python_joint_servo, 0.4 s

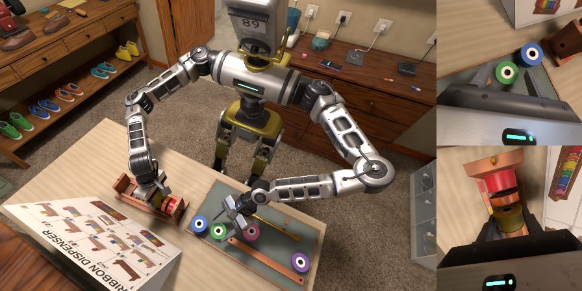R joints 69 32 -71 82 -109 87 -49, 532 -148 63, 10 9 -99, 99 8 10, 55. L joints 90 44 -114 109 -135 36 56, 514 102 60, 55 -38 -75, -57 -82 0, 68. Torso joints 446. Base. Camera 688 178 799, -53 -27 -81, -47 88 1
right.servo_j([1.212, 0.552, -1.245, 1.424, -1.899, 1.517, -0.848])
right.gripper.move(0.055)
left.servo_j([1.565, 0.768, -1.991, 1.897, -2.361, 0.622, 0.977])
left.gripper.move(0.068)
torso.move(0.446)
base.move(0.000, 0.000, 0.000)

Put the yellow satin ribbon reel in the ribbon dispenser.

right.servo_j([1.213, 0.521, -1.284, 1.408, -1.950, 1.527, -0.826])
right.gripper.move(0.045)
left.servo_j([1.492, 0.731, -1.992, 1.831, -2.436, 0.588, 1.009])
